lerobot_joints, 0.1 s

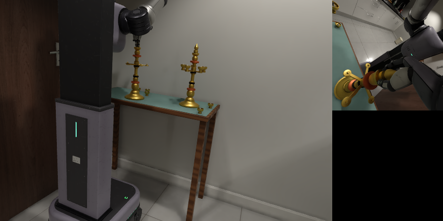R joints 127 1 53 77 155 103 32, 400 28 1113, 1 0 -100, -92 -38 0, 21, tips 13 21 104, 20 54 105, 5 55 105, -9 36 46. Torso joints 840. Base. Camera -908 -721 1089, 90 35 -25, 38 -92 10
{"j1.pos": 126.5, "j2.pos": 1.4, "j3.pos": 53.3, "j4.pos": 77.2, "j5.pos": 155.4, "j6.pos": 102.6, "j7.pos": 31.8, "grip.pos": 26, "thumb_x.pos": 13.0, "thumb_y.pos": 21.2, "thumb_z.pos": 104.3, "index_x.pos": 19.7, "index_y.pos": 54.4, "index_z.pos": 105.4, "middle_x.pos": 5.2, "middle_y.pos": 55.4, "middle_z.pos": 105.1, "ring_x.pos": -9.1, "ring_y.pos": 36.4, "ring_z.pos": 46.5, "t1.pos": 839.5, "forward.pos": 0.0, "left.pos": 0.0, "turn_left.pos": 0.0}

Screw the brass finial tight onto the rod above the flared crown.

{"j1.pos": 122.4, "j2.pos": 13.4, "j3.pos": 58.9, "j4.pos": 82.3, "j5.pos": 159.1, "j6.pos": 90.7, "j7.pos": 64.2, "grip.pos": 8, "thumb_x.pos": 14.0, "thumb_y.pos": 36.0, "thumb_z.pos": 100.3, "index_x.pos": 18.4, "index_y.pos": 47.0, "index_z.pos": 103.4, "middle_x.pos": 4.9, "middle_y.pos": 47.5, "middle_z.pos": 102.3, "ring_x.pos": -8.6, "ring_y.pos": 36.0, "ring_z.pos": 46.8, "t1.pos": 839.6, "forward.pos": 0.0, "left.pos": 0.0, "turn_left.pos": 0.0}
